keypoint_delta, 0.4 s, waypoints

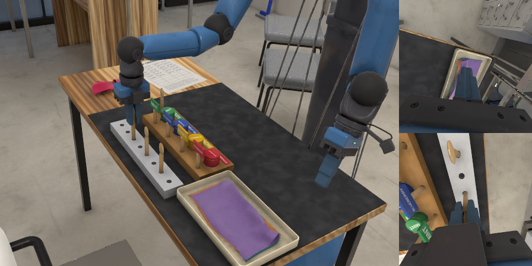R -164 685 1083, 0 100 0, -85 0 -53, 11. L 314 602 731, -30 91 -28, -68 -41 -61, 0. Base. Camera 790, 3 56 83, 100 -6 0

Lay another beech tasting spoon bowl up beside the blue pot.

R511480509497501498505501503 L500500500500500500500500500 B500500500
